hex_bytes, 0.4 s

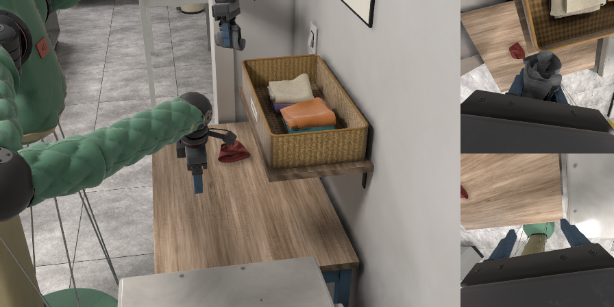R -110 779 1192, -3 97 25, 12 25 -96, 90. L -20 621 1706, 7 99 -14, -32 -11 -94, 41. Base. Camera 1871, -2 52 86, 100 3 0

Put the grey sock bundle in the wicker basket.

7FE7FB7FE8008008002F6AD0ACF8637F2838642A1D800800800
